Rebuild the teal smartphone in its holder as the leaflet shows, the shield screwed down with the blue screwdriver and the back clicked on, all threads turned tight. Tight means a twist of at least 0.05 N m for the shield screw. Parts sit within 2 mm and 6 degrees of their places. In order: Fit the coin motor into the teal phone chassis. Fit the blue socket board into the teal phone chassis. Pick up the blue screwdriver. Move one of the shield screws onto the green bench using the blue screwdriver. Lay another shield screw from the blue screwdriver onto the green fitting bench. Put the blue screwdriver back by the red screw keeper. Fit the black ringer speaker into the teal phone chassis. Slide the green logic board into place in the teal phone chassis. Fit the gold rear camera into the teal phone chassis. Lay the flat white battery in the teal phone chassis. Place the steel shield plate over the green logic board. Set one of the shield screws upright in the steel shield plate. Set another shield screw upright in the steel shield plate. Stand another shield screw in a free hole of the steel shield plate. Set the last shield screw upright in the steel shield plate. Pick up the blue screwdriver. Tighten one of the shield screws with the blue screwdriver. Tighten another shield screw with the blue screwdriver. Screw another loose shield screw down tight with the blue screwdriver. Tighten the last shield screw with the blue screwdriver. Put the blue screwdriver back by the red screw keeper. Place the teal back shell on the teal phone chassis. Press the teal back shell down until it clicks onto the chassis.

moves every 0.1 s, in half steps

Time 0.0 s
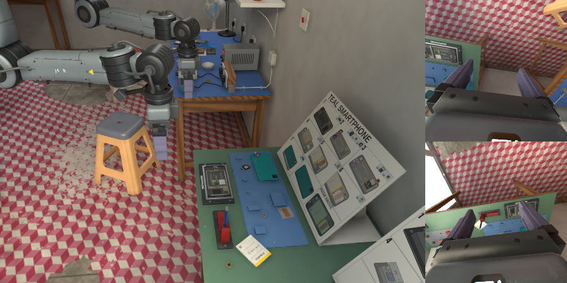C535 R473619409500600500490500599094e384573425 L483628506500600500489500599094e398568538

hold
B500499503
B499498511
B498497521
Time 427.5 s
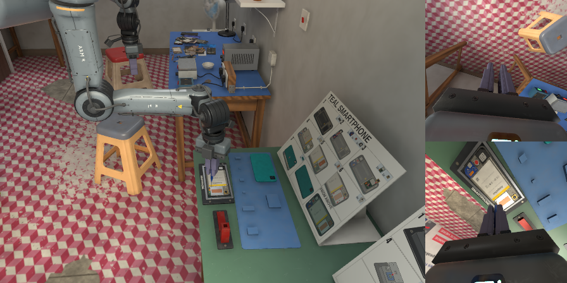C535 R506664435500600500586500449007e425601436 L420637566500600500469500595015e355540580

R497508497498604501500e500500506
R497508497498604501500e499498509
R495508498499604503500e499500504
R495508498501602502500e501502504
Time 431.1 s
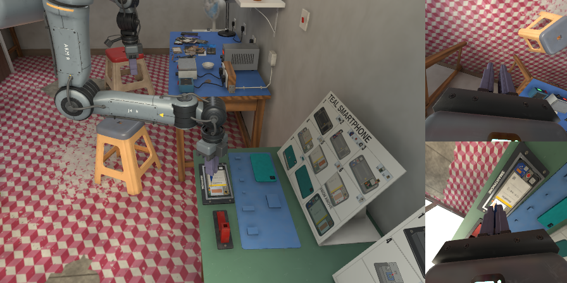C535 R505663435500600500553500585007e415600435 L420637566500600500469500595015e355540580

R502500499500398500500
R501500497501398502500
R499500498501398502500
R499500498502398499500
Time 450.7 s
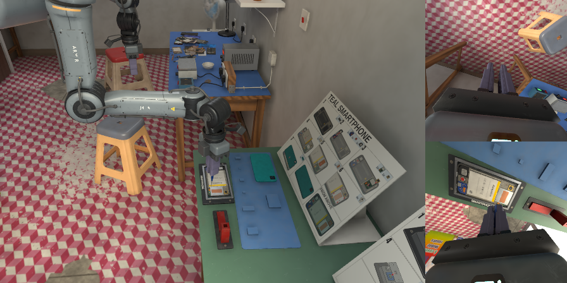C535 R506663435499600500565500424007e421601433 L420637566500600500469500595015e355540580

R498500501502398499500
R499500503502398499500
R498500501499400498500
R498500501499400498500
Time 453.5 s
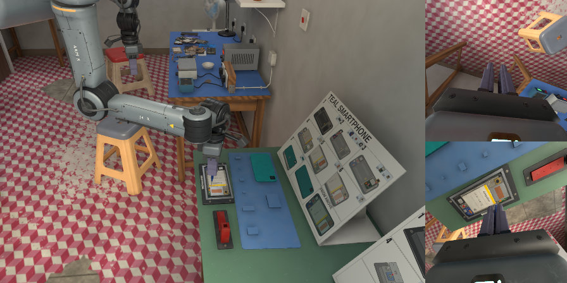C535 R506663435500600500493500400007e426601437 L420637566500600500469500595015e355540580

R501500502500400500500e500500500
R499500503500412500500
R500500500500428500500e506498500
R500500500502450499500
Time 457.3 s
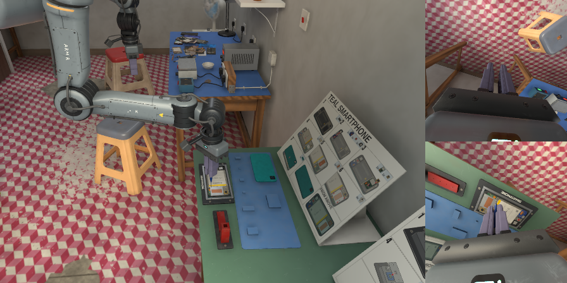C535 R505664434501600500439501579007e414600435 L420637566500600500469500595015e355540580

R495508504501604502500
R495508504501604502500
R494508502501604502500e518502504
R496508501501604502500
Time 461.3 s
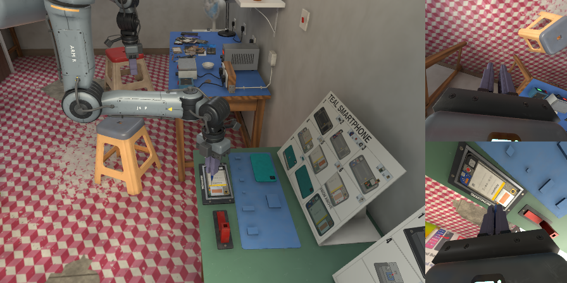C535 R506662435500600500582500443007e419600433 L420637566500600500469500595015e355540580

R499496503500404500500
R498498501500406500500
R497498499500406500500
R498498501500404500500
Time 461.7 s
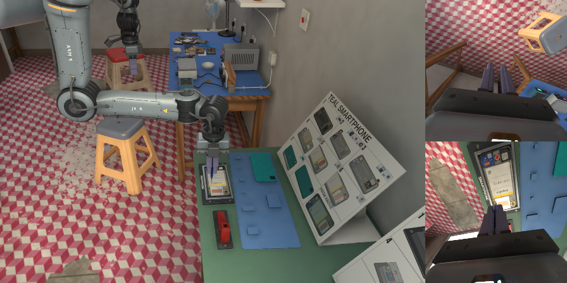C535 R505662435500600500599500514007e416600434 L420637566500600500469500595015e355540580

R499498498500404500500
R499498498500404500500
R497498499500404500500
R497500499500404500500
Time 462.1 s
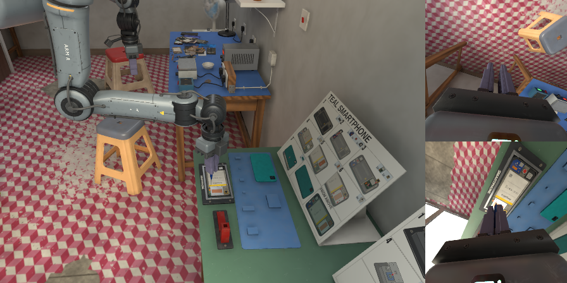C535 R505661435500600500564500577007e414600435 L420637566500600500469500595015e355540580

R499500498500408500500
R502500499501418502500
R502500499501430502500
R500500500500448500500
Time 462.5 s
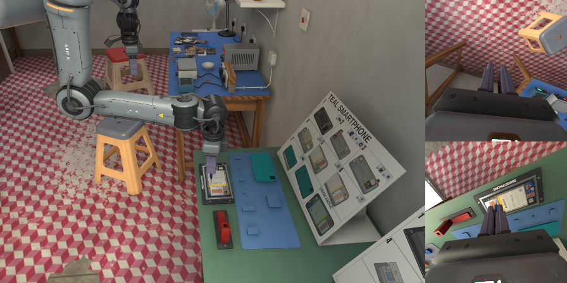C535 R505661435499600500505500600007e415600436 L420637566500600500469500595015e355540580

R499500498500468500500
R499500498500484500500
hold
hold
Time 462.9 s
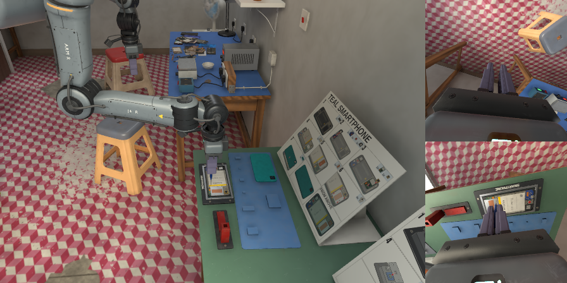C535 R505661434500600500489500599007e415600437 L420637566500600500469500595015e355540580

R500500500500490500500
R500500500500476500500
R500500500500460500500
R502502499500444500500
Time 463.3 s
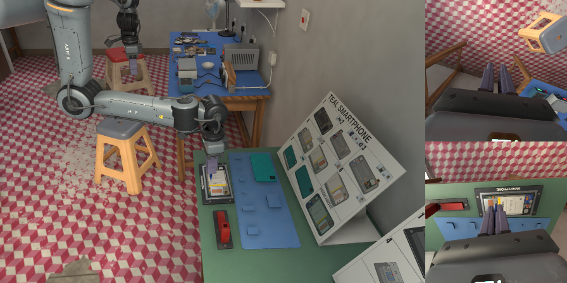C535 R505661435500600500471500596007e416600437 L420637566500600500469500595015e355540580

R502502499500430500500
R502502499502422499500
R500504500502420499500e522502507
R500504500500422500500
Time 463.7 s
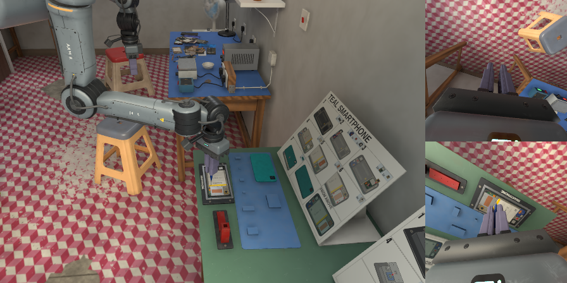C535 R505662435500600500424500564007e419600438 L420637566500600500469500595015e355540580

R502504499500424500500
R503504501501424502500
R503504501500424500500
R502502499500426500500
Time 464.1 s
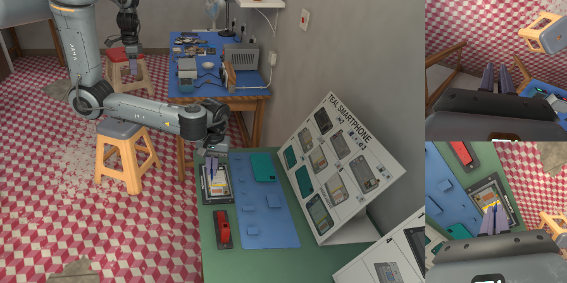C535 R506663435500600500401500510007e423601437 L420637566500600500469500595015e355540580

R499502498500428500500
R501500502500434500500
R501500502500450500500e505500502
R502500499500468500500
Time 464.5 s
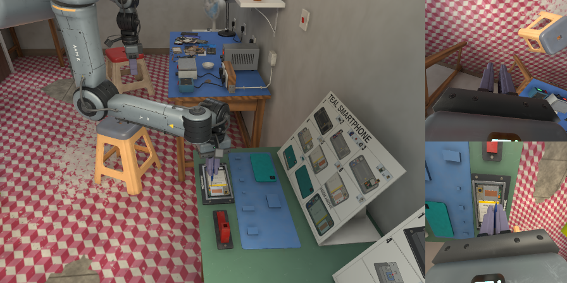C535 R506663435500600500407500462007e426601437 L420637566500600500469500595015e355540580

R500500500500486500500
R499500498500496500500
R500500500
hold
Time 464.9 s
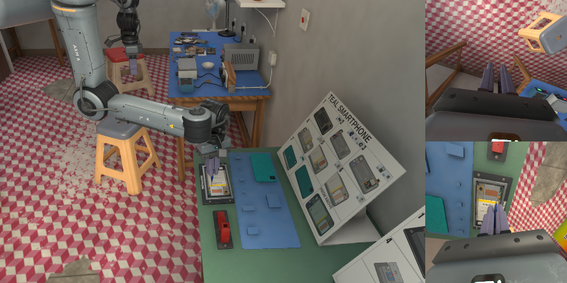C535 R506663435500600500410500456007e426601437 L420637566500600500469500595015e355540580

hold
hold
R499502498
R499504498
R500504500
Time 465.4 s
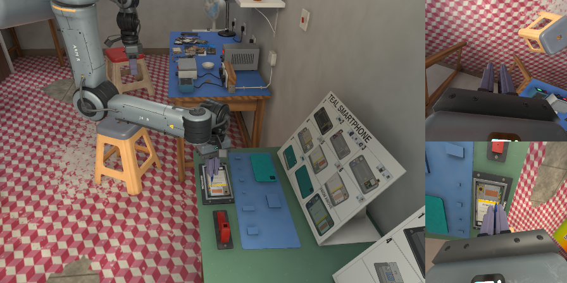C535 R506664434500600500410500456007e426601436 L420637566500600500469500595015e355540580

R500502500
R500502500
hold
R498504501
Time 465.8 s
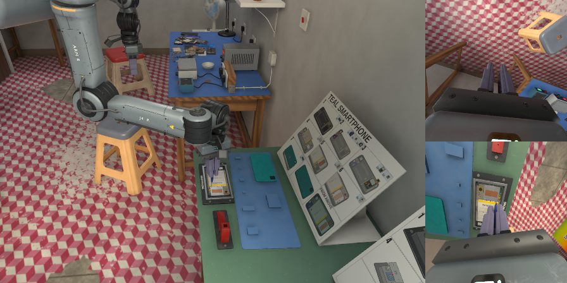C535 R506664434500600500410500456007e426601435 L420637566500600500469500595015e355540580

R496508501500502500500
R494510500500512500500
R492512501500524500500
R492512501500540500500
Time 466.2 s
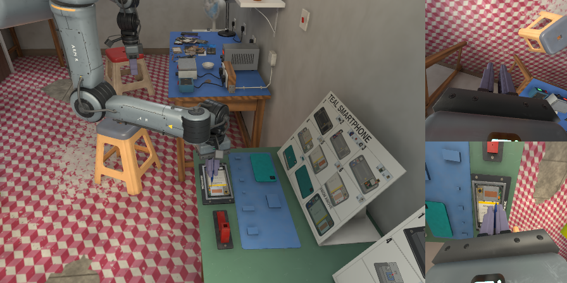C535 R506664434501600500405501468007e425601434 L420637566500600500469500595015e355540580

R492512501501556502500
R492512501501570502500
R492512501501580502500
R492512501501584502500
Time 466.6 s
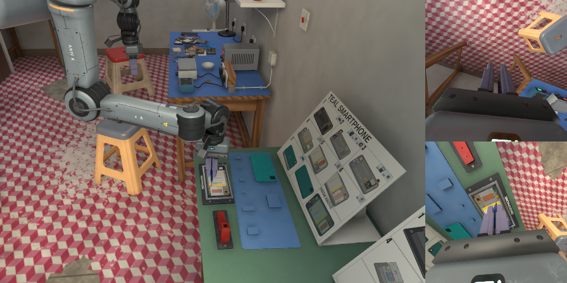C535 R505664434501600500402501522007e421601435 L420637566500600500469500595015e355540580

R492512501501582502500
R492512501501578502500
R492512501501578502500
R492512503501580502500
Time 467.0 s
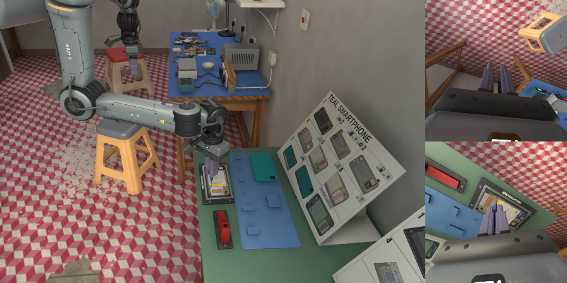C535 R505664434501600500432501573007e417600436 L420637566500600500469500595015e355540580

R494512502501578502500
R494512502501576502500
R492512501501570502500
R492512501501552502500
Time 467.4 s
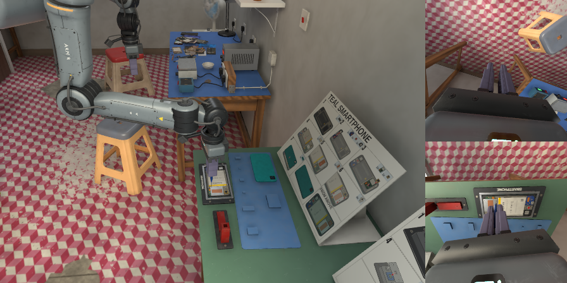C535 R505664434501600500478500598007e416600436 L420637566500600500469500595015e355540580

R494512500501534502500
R494512500501518502500
hold
hold
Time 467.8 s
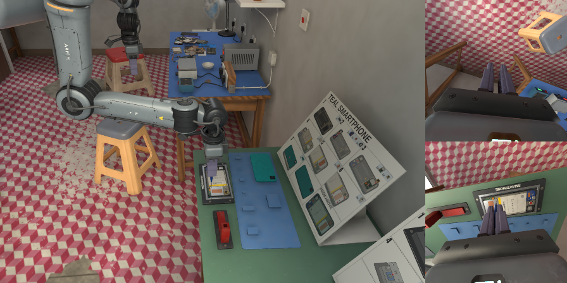C535 R505664434500600500489500599007e415600436 L420637566500600500469500595015e355540580

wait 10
R498506501
R500500500
R500498500500502500500
R500494500500500500500
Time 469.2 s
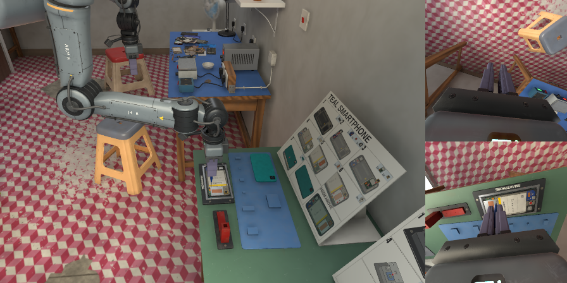C535 R505664435500600500490500599007e416600436 L420637566500600500469500595015e355540580

R500494500500488500500
R503498501500476500500
R502500499500460500500
R502500499500446500500
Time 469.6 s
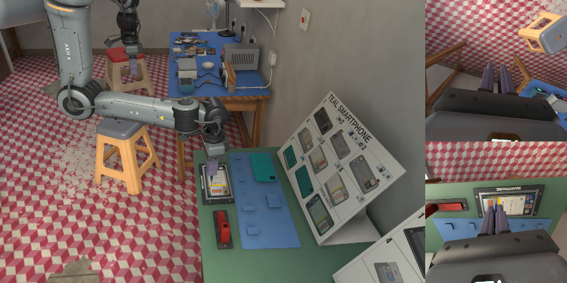C535 R505663434500600500471500596007e416600436 L420637566500600500469500595015e355540580

R500500500500430500500
R500500500500420500500
R500500500500420500500
R500502500500422500500
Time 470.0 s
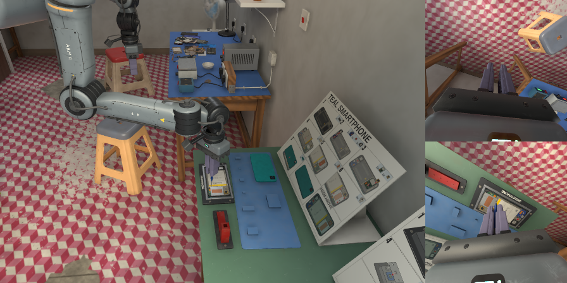C535 R505663435500600500424500565007e418600436 L420637566500600500469500595015e355540580

R499502498501424502500
R502500499501424502500
R503498501500424500500
R500500500500424500500
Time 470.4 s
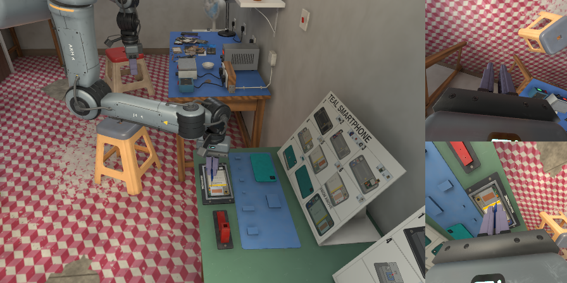C535 R506663435500600500401500511007e421601437 L420637566500600500469500595015e355540580

R499502498500428500500
R502500499502434499500
R502500499502450499500
R501500502500468500500
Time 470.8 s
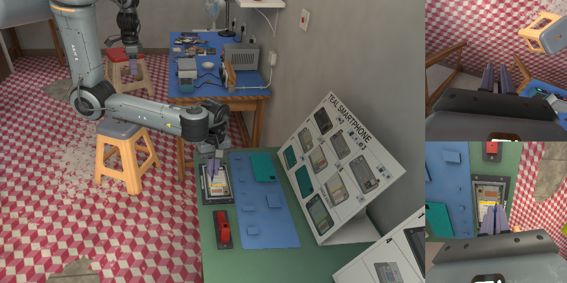C535 R506663434500600500407500463007e424601437 L420637566500600500469500595015e355540580

R500500500500484500500
R500500500
hold
hold
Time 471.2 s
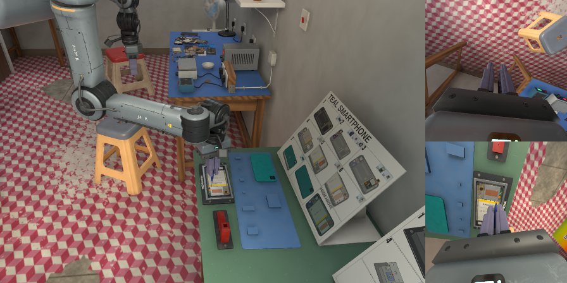C535 R506663434500600501410500456007e425601437 L420637566500600500469500595015e355540580

R499502498
R497504499
R500504500
hold
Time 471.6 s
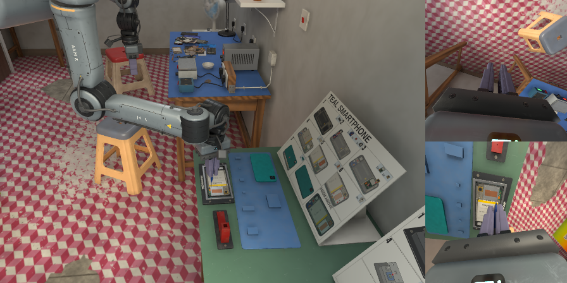C535 R506664434500600500410500456007e425601436 L420637566500600500469500595015e355540580

R500502500
hold
R496504499
R496508499498502501500
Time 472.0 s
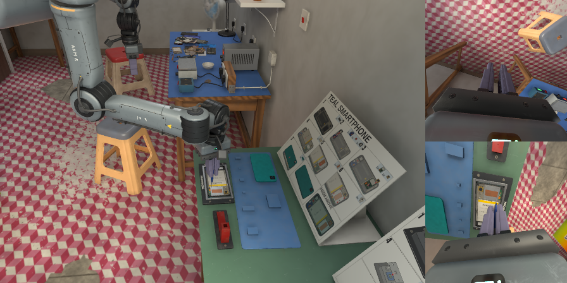C535 R506664434501600501410501456007e424601435 L420637566500600500469500595015e355540580

R494510500499512503500
R492512501501524502500
R491512499500540500500
R491512499501556502500
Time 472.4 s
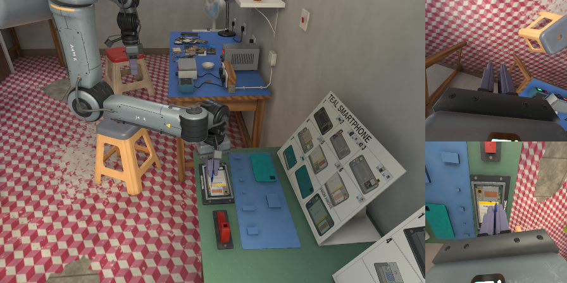C535 R506664434501600500404501473007e423601435 L420637566500600500469500595015e355540580

R492512501501570502500
R492512501499582503500
R492512501501584502500
R492512501501582502500
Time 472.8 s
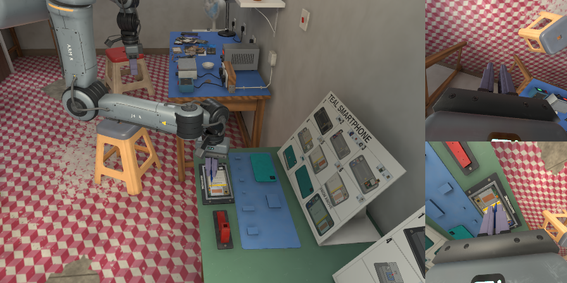C535 R505664434501600500404501529007e419600435 L420637566500600500469500595015e355540580

R492512501501580502500
R492512501501578502500
R492512501501578502500
R492512501501580502500
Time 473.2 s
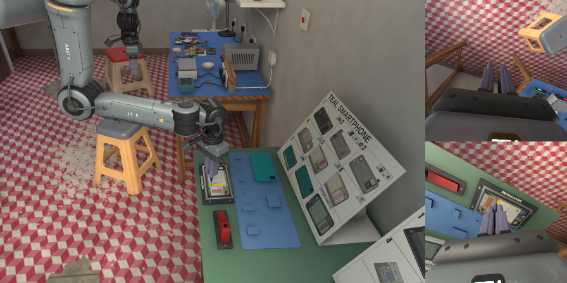C535 R505664434501600500437501578007e416600436 L420637566500600500469500595015e355540580

R492512501501576502500
R494512500501568502500
R494512500501554502500
R494512502501536502500
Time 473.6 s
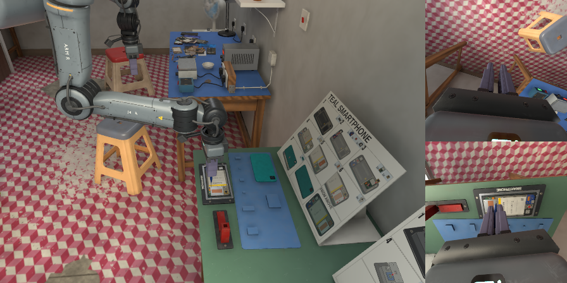C535 R505664434500600500482500598007e415600436 L420637566500600500469500595015e355540580

R494512500501518502500
hold
hold
hold
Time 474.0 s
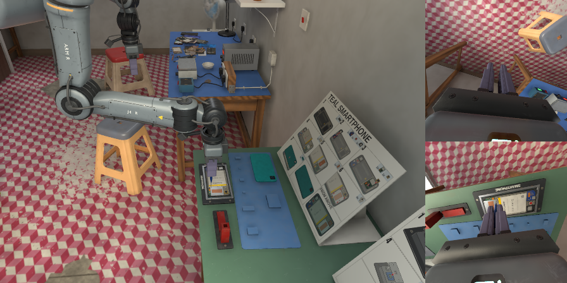C535 R505664434500600500489500599007e415600436 L420637566500600500469500595015e355540580

hold
hold
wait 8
R498506501
R501500502
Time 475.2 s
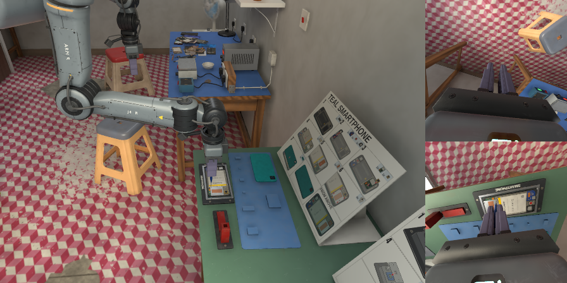C535 R505664434500600500490500599007e415600436 L420637566500600500469500595015e355540580

R501498502
R502494499500498500500
R502494499500488500500
R500498500500476500500
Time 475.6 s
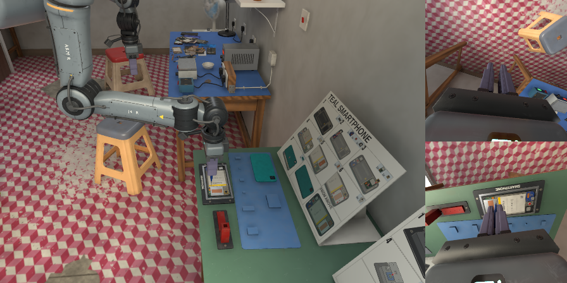C535 R505663435500600500483500599007e416600436 L420637566500600500469500595015e355540580

R500500500500460500500
R499502498500446500500
R501500497500432500500
R502500499500418500500
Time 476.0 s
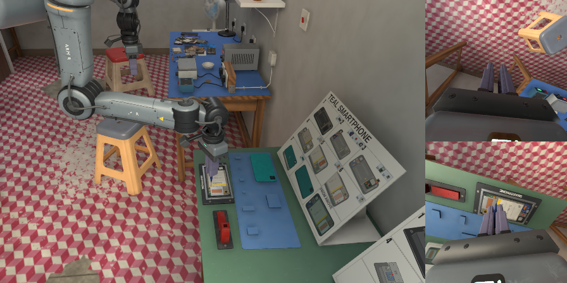C535 R505663434500600500441500580007e416600436 L420637566500600500469500595015e355540580

R502500499500406500500
R500500500500400500500
R500500500502396499500
R502500499502394499500
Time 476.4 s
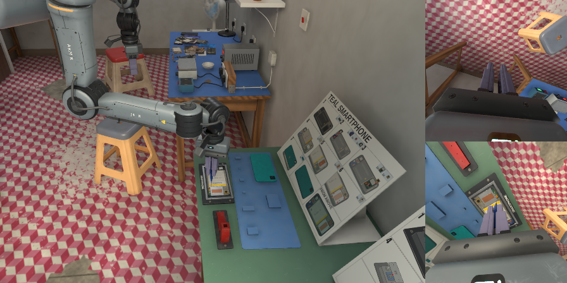C535 R505663434500600500401500515007e419600437 L420637566500600500469500595015e355540580

R503500501500394500500
R502500499498394501500
R500502500500394500500
R502500499501394502500
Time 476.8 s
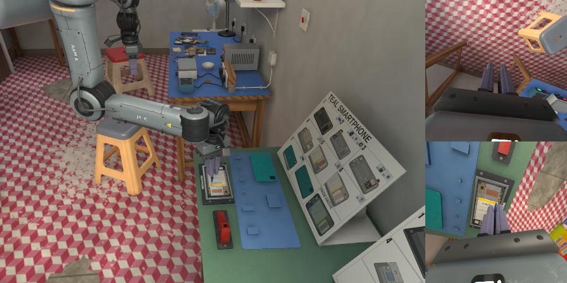C535 R506663434500600500422500438007e424601436 L420637566500600500469500595015e355540580

R501500502501394502500e514500504
R503500501500394500500e498500501
R499502503500394500500e497500499
R500500500500396500500e499500498
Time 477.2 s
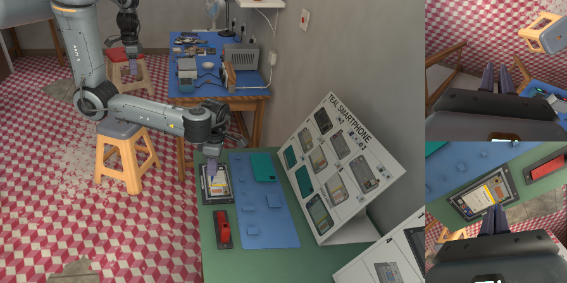C535 R506663435500600500492500400007e426601437 L420637566500600500469500595015e355540580

R500498500500410500500
R498500501502428499500e502500499
R500500500502450499500
R501500502500468500500
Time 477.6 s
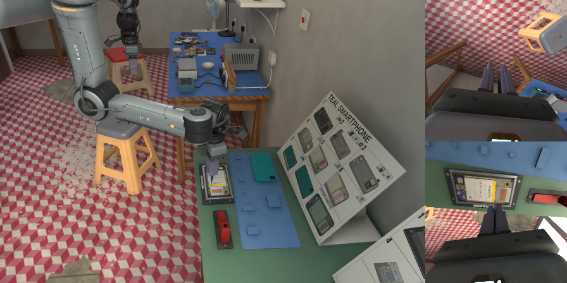C535 R506663435500600500539500408007e427601437 L420637566500600500469500595015e355540580

R503500501500484500500
R500500500500494500500
hold
hold
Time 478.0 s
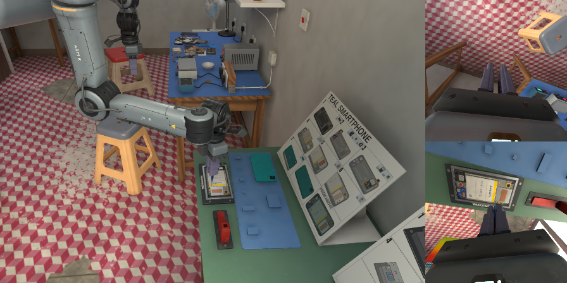C535 R506663435500600500544500410007e428601436 L420637566500600500469500595015e355540580

R500502500
R500504500
R500504500
R500504500
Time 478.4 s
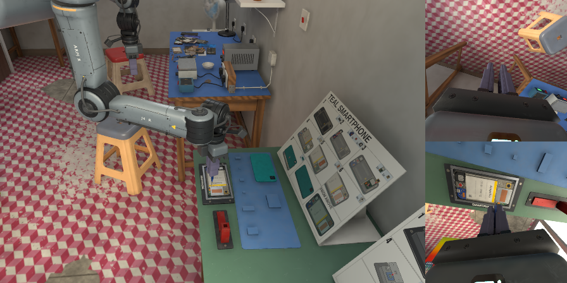C535 R506664435500600500544500410007e427601435 L420637566500600500469500595015e355540580

hold
R500502500
R498504501
R496508499500502500500
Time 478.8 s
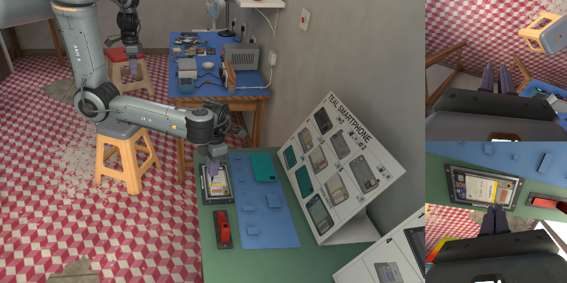C535 R506664435500600500544500410007e427601435 L420637566500600500469500595015e355540580

R494510500500512500500
R494512500500526500500
R492514501500542500500
R491514499501556502500
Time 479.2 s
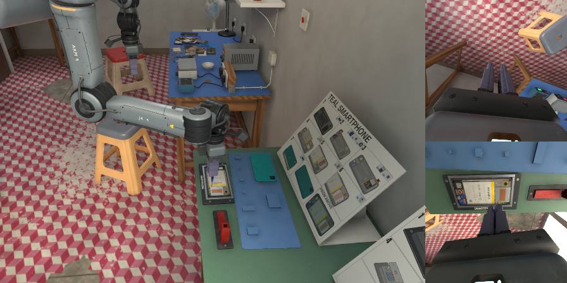C535 R506664435501600500521500402007e425601434 L421637566500600500469500595015e355540580

R493514498501570502500
R493514498501584502500
R491514499501596502500
R491514499499604503500
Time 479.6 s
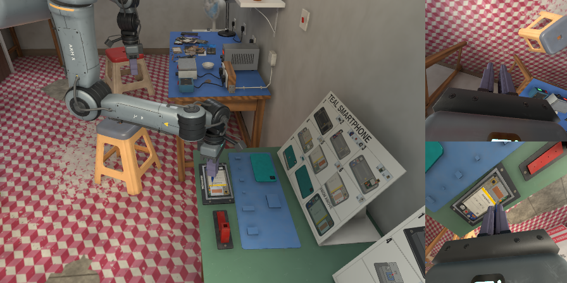C535 R506664434501600500457501410007e421600436 L421637566500600500469500595015e355540580

R491514499499608503500
R489514499501608502500
R489514499501608502500
R490512501501608502500
